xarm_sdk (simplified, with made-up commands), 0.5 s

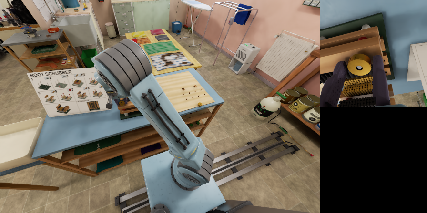R 507 258 148, 0 0 -100, 11 99 0, 39. Base. Head -19 52. Camera 12 160 665, 59 -20 -78, -32 -95 0
arm.set_servo_cartesian([506.6, 258.1, 147.6, -180.0, 0.1, 173.4])
arm.set_gripper_position(463)
base.move(0.0, 0.0, 0.0)
head.move(-18.8, 51.6)

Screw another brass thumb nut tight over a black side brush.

arm.set_servo_cartesian([487.3, 248.6, 147.4, -179.9, 0.0, 239.9])
base.move(0.0, 0.1, 0.0)
